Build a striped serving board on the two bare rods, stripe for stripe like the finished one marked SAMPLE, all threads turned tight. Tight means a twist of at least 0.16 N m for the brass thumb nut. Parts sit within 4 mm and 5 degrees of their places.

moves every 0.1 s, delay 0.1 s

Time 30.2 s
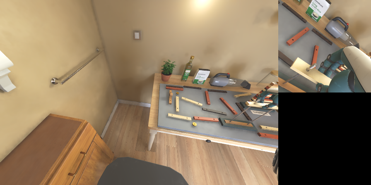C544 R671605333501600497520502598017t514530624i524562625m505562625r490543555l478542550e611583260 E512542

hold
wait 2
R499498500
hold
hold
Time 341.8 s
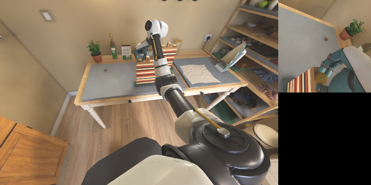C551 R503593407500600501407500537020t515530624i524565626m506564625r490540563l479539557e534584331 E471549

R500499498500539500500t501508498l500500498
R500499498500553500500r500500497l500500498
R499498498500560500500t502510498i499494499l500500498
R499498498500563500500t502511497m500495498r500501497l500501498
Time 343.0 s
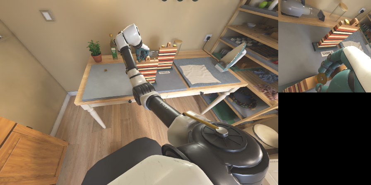C551 R504594407500600500548500588021t515529624i524565626m506564625r491542557l478541551e509592322 E471549

R500499499499440500500t500496500i500504500m500504500
R499498499500435500500
R499497499500434500500m500502500r500499501l501500501
R499497499500433500500m500502500r499499502l501498502
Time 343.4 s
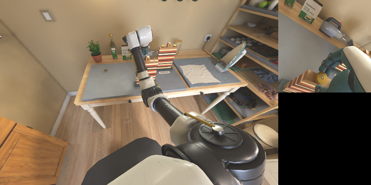C551 R504594407501600500480500598028t515525624i524569626m507567625r491542557l478540551e524595325 E471549

R499497499500435501500r499499506l500499505
R499497499500444501500
R499497498500457502500t500505500i500494500m500495500r500500507l500500506
R499497498500473501500i500493500r500500504
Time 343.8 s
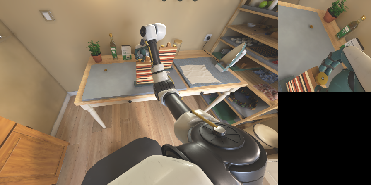C551 R503594407501600500413501549027t515526624i524568626m507568625r490540563l478539557e534586330 E471549

R500497498500485501500t500505500i500493500m500495500
Rt500499500i500498499m500495500
Rt500504499i499496499m500499499
R500498498500500500500t500509497i499495498m500497498r500500498l500501498
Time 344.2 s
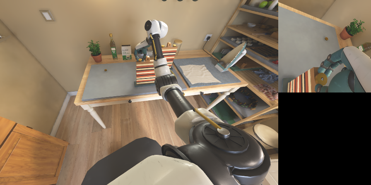C551 R503594407500600500407500537022t515527625i524564626m507564626r490540566l479539560e534583332 E471549

Rt500513497i499493498m499496498r500500497l501500497
Rl501501497
Rt501516495i498490497m499493497r500500497l501501497
Rt502519493i498488496m500491496r500500497
R500498499500504500500t502518494i498489496l500500498
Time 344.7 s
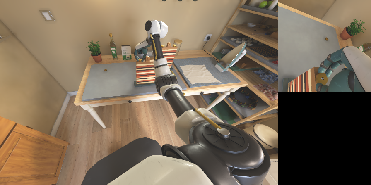C551 R503594407500600500407500537018t515530624i524563626m506564625r490540562l479540556e534583332 E471549

R500498499500511500500i498489497r500500497l500500498
R500497498500518500500m500491497l500500498
R500497498501521500500r500501497l500501498
R500498498501522500500t502517495l500501498
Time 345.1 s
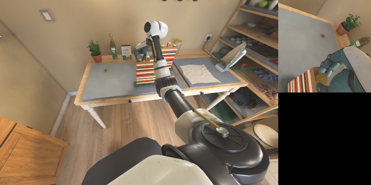C551 R503594407500600500414500551018t515531624i525563626m506564625r490540559l479540553e535587330 E471549

R500498498500522500500t502515496m500492497r500501498
R499498498500522500500t502514496i498490497l500501499
R500498498500522500500t502513496i498491497m500493497r499501499l500501499
R500498498500522499500t502512497i498492498m500494498
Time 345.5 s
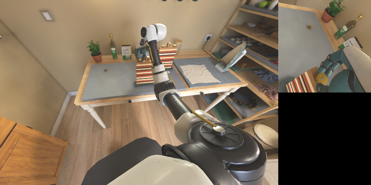C551 R503594407500600500432500574018t515530624i525563626m506564625r490541557l478541551e532592327 E471549

R500498498500522499500r499501499
R500498498500522499500t502511497r500501499
R500498498500522500500i498493498m499495498
R500498498500518500500t501506499i499496499m500497499
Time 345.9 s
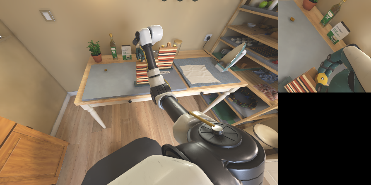C551 R504594407500600500460500592019t515530624i524563626m506564625r490543556l478542551e527595325 E471549

R500498499500511500500t500501500i500499500m500499500
Rt500498500i500502500m501502500r500499500
Rt500497500i500504500m500504500
Rt500493499i500510499m500508499r500499502l500499501
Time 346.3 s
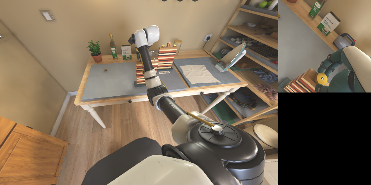C551 R504594407500600500469500595022t515528625i525565626m507565626r490542556l478542551e525595324 E471549

Rt500494500i499509499m500507500r500497503l500498504
Rt500496500i499505499m500504500r500499506l501497504
Ri499500500l501499505
Rr500500503
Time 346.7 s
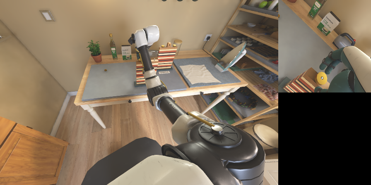C551 R504594407500600500469500595036t515522624i524573625m507572625r490540560l478539555e525595324 E471549

Rr500500502l500500503
Ri500499500r500500502l500499502
Rr500500502l500500502
Rr500500502
R499498498500499500500r500500502
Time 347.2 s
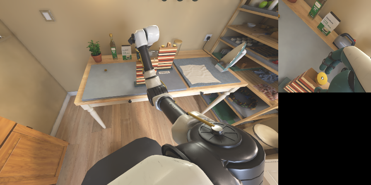C551 R504594407500600500469500595035t515522624i524572625m507572625r490540565l478539559e525595324 E471549

R500498498500493500500t501506499i500497499m500497499r500500501
R500499499501485500500t500502500i500498500m500498500r500500501
R501499499501479500500t501507499i500496499m500497499r500500499
R500499499500476500500t500499500i500501500m500501500r500500501
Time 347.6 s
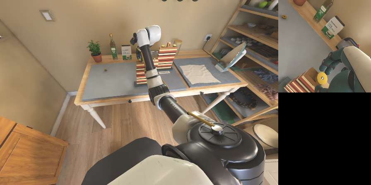C551 R504594407500600500454500589029t515525624i524569625m507570625r490540566l478539559e528595325 E471549

R500498499500476500500i500501500m500500501
R499497499500478500500t499502501i500497501m500497501r500500501
R499498498500486500500t500503501i500491501m500490501
Ri500496500m500494500
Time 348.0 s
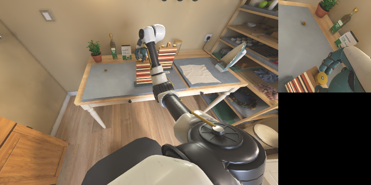C551 R504594407500600500431500572022t515527625i524565626m507564626r490540566l478540559e532591328 E471549

Rt500505500i500494500m500494500
R499498498500500500500t501508498i499495499m499497499
Rt502524492i498487496m499489495r500500497l501500498
Rt504537483i497481492m499483491
Rt504533486i498483493m499485492r500500497l501500497
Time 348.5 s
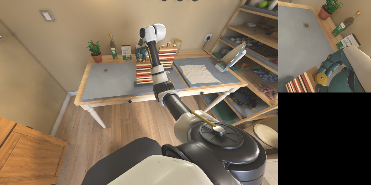C551 R503594407500600500431500572018t514529624i524563626m506562625r490540565l479540558e532591328 E471549

Rt505530488i498484494m499486493r500500497
R499498498500503500500t505521493i498488496m499490496r500500497l500500498
R499498498500507500500t505519494m500491497r500500497l500500498
R499498498500510500500t505518495i497490497m500492497r500500497l500500498
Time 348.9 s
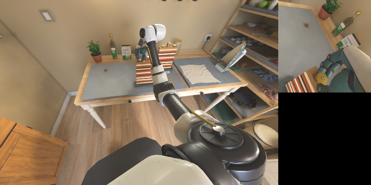C551 R503594407500600500432500574017t513530624i525562625m506562625r490540561l479540555e532592327 E471549

R500498498501511500500t505516495m500492497l500501498
R500498499501511500500t505518495i498490497r500501497l500501498
R500498499500510500500t505519494l500501498
R499498498500510500500t506521493i498488496m500490496l500501498
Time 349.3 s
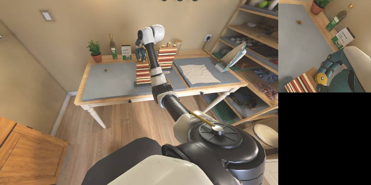C551 R504594407500600500443500582018t513529624i524563626m506562625r490540558l479541553e530594326 E471549

R500498498500511500500r499501499
R500498498500511500500l500501499
R500498498500511500500t507521493r500501499
R499498498500510499500
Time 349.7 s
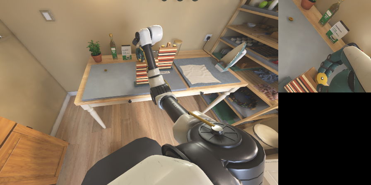C551 R504594407500600500455500589018t512530624i524562626m507562626r490541557l478542551e528595325 E471549

R499498498500510499500
R500498499500511500500t509521493r499502499
R500498499500511500500
R500498498500511500500
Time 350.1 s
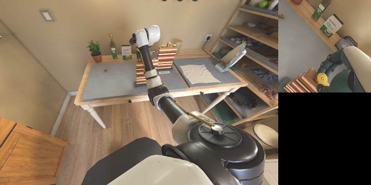C551 R504594407500600500467500595018t512529624i524562625m507563626r490543556l478542551e525596324 E471549

R500498498500510500500t508518495i498491497m499490496
R501498498500507500500t500507498i499497499m500496498
Rt498499500i500502500m500501500r500499500
Rt498497500i500504500m500503500
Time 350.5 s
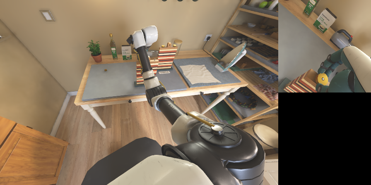C551 R504594407500600500478500598019t513529624i524562625m507564626r489543556l478542551e523596324 E471549

Rt499495500i500506500m500504500
Rt500492500i500509500m500508500r500498503l500499501
Rt502495500i499509500m500506500r500499506l501498505
Ri499505500m500503499r500499505l500498504
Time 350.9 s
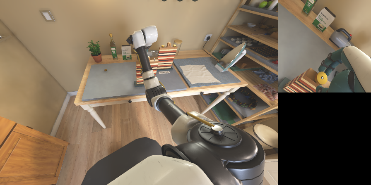C551 R504594407500600500478500598033t512523624i524570625m507571626r490541557l478541551e523596324 E471549

Rt502500500i499500500l501498506
Ri500498500r500500502
Rr500500502l501499504
Rr500500502
